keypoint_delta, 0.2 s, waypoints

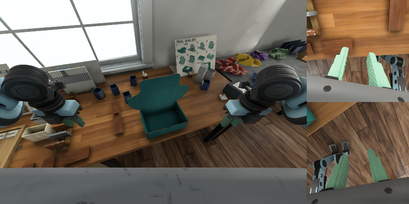R 308 373 200, 1 100 -1, 100 -1 0, 34. L -312 373 198, -1 100 -1, 100 1 1, 34. Base. Head 0 50. Camera 1360, 0 77 64, 100 0 0

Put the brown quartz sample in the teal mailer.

R501500500 L501500500 B502520490
